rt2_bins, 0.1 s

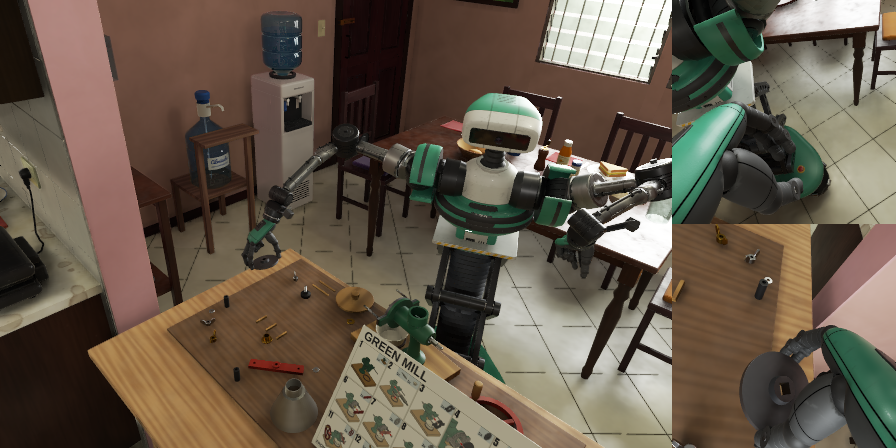R 366 -650 82, 4 21 -98, 73 -68 -12, 83, tips 15 -1 124, 24 97 125, 6 98 125, -10 43 56, -22 42 51. L 356 267 296, -4 29 -96, 98 20 3, 26, tips 15 -26 125, 24 -67 125, 6 -67 125, -10 -40 66, -21 -39 59. Base. Camera 1529 -36 1026, -81 -26 -52, -33 94 4

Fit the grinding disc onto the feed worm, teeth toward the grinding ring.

0 129 134 135 136 134 120 74 128 128 128 128 128 128 128 128 128 128 128 128 128 128 128 128 128 128 128 128 128 185 128 128 128 128 128 128 128 128 128 128 128 128 128 128 128 128 128 128
